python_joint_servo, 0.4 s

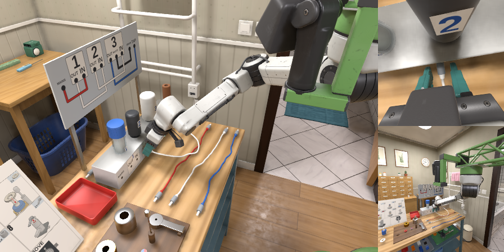R joints 53 72 -114 107 39 -63 71, 899 -24 47, 45 0 -89, 0 -100 0, 38. Torso joints 455. Base. Camera 466 644 712, 30 -75 -58, -93 -37 0
arm.servo_j([0.933, 1.261, -1.993, 1.872, 0.674, -1.095, 1.242])
arm.gripper.move(0.038)
torso.move(0.455)
base.move(0.000, 0.000, 0.000)

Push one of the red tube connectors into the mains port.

arm.servo_j([0.948, 1.281, -1.986, 1.916, 0.689, -1.107, 1.226])
